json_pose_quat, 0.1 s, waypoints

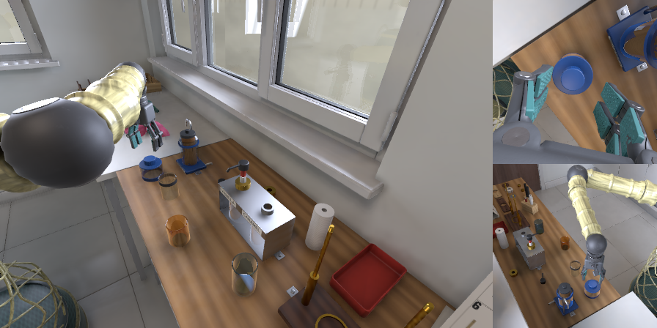R 682 -260 144, 2 0 -100, 44 -90 1, 70. Camera 298 -979 572, 67 48 -56, 61 -79 4
{"arm": {"position": [0.682, -0.260, 0.144], "rotation": [0.003, 0.974, 0.225, 0.007], "gripper": 0.070}}

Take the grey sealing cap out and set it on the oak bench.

{"arm": {"position": [0.742, -0.290, 0.204], "rotation": [-0.002, 0.985, 0.135, 0.108], "gripper": 0.082}}
